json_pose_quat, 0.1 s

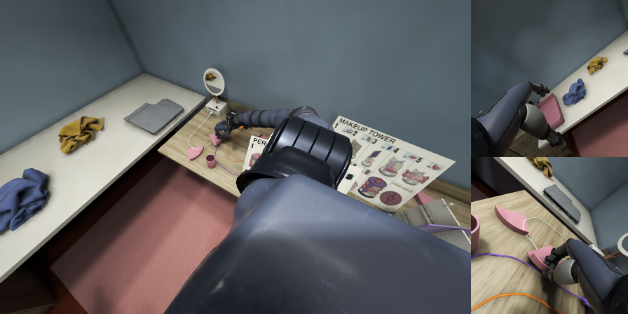R 475 -547 44, 6 0 -100, 100 6 6, 0, tips 15 41 124, 24 55 125, 6 55 126, -9 40 65, -21 39 58. L 530 330 441, 42 -4 -91, -90 8 -42, 96, tips 15 12 123, 24 -105 124, 6 -106 125, -10 -40 66, -21 -39 60. Base. Head -59 56. Camera 87 -61 752, 29 -48 -83, -86 -51 0
{"right": {"position": [0.475, -0.547, 0.044], "rotation": [0.023, 0.686, 0.727, 0.022], "gripper": 0.000, "thumb": [0.015, 0.041, 0.124], "index": [0.024, 0.055, 0.125], "middle": [0.006, 0.055, 0.126], "ring": [-0.009, 0.040, 0.065], "little": [-0.021, 0.039, 0.058]}, "left": {"position": [0.530, 0.330, 0.441], "rotation": [0.146, -0.658, 0.722, -0.160], "gripper": 0.096, "thumb": [0.015, 0.012, 0.123], "index": [0.024, -0.105, 0.124], "middle": [0.006, -0.106, 0.125], "ring": [-0.010, -0.040, 0.066], "little": [-0.021, -0.039, 0.060]}, "base": [0.000, 0.000, 0.000], "head": [-1.030, 0.976]}

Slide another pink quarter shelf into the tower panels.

{"right": {"position": [0.476, -0.545, 0.076], "rotation": [0.039, 0.686, 0.726, 0.037], "thumb": [0.017, 0.059, 0.117], "index": [0.022, 0.046, 0.122], "middle": [0.005, 0.046, 0.121], "ring": [-0.010, 0.040, 0.062], "little": [-0.020, 0.039, 0.055]}, "left": {"position": [0.529, 0.330, 0.441], "index": [0.024, -0.106, 0.124], "middle": [0.005, -0.106, 0.125], "ring": [-0.010, -0.040, 0.067], "little": [-0.021, -0.038, 0.060]}, "head": [-1.028, 0.976]}
